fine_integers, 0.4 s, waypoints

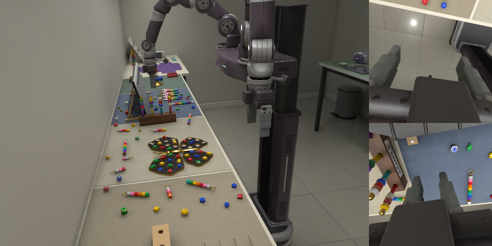R 462 -320 181, -1 1 -100, 3 -100 -1, 29. L 163 491 241, 0 0 -100, 0 -100 0, 94. Base. Camera 470 1239 599, -10 -91 -40, -99 14 -6
46216,-31962,18057,-31318,-475,133,2928,16282,49136,24060,31379,-8,-1,9400,0,0,0

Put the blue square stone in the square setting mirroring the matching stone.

46904,-45268,12274,-31053,-3083,-1895,2928,16273,49107,24068,31380,-7,-14,9400,1,-3,0
